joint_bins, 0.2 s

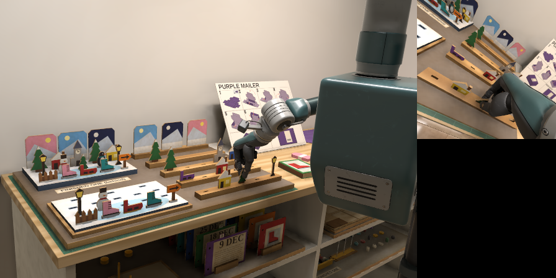R joints 83 81 -101 135 -141 74 -92, 428 -278 869, 0 0 -100, 92 -38 0, 0, tips 15 37 125, 16 53 126, 7 43 74, -10 40 66, -22 39 59. Torso joints 644. Base. Camera -88 752 1280, 51 -82 -27, -84 -54 6

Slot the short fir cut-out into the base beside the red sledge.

128 128 128 128 128 128 128 0 129 132 126 129 124 126 128 128 126 128 128 127 128 128 126 128 128 128 128
